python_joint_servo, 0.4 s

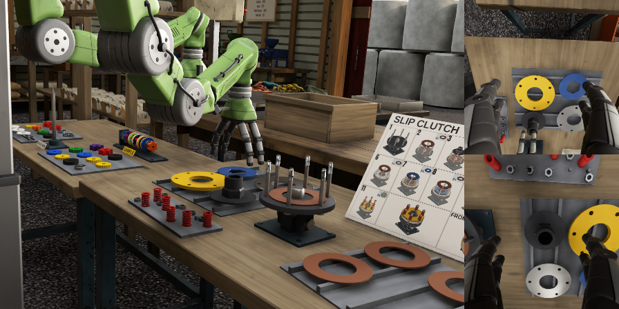R joints -24 19 20 74 117 151 50, 522 -4 956, -1 -1 -100, -2 100 -1, 126, tips 18 -74 147, 18 74 147, -18 74 147, -18 -74 147. L joints 9 7 63 44 117 151 -72, 562 272 1036, 0 0 -100, 100 -1 0, 126, tips 18 74 147, 18 -74 147, -18 -74 147, -18 74 147. Torso joints 803. Base. Camera -319 -1005 1250, 62 75 -22, 78 -63 6
right.servo_j([-0.418, 0.324, 0.354, 1.299, 2.044, 2.629, 0.878])
right.gripper.move(0.126)
right.move_thumb(0.018, -0.074, 0.147)
right.move_index(0.018, 0.074, 0.147)
right.move_middle(-0.018, 0.074, 0.147)
right.move_ring(-0.018, -0.074, 0.147)
left.servo_j([0.151, 0.121, 1.096, 0.774, 2.044, 2.636, -1.254])
left.gripper.move(0.126)
left.move_thumb(0.018, 0.074, 0.147)
left.move_index(0.018, -0.074, 0.147)
left.move_middle(-0.018, -0.074, 0.147)
left.move_ring(-0.018, 0.074, 0.147)
torso.move(0.803)
base.move(0.000, 0.000, 0.000)

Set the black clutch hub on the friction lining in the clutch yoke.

right.servo_j([-0.435, 0.360, 0.248, 1.318, 2.161, 2.487, 1.035])
right.move_index(0.018, 0.073, 0.146)
right.move_middle(-0.018, 0.073, 0.147)
right.move_ring(-0.018, -0.073, 0.147)
left.servo_j([0.152, 0.121, 1.095, 0.778, 2.043, 2.640, -1.256])
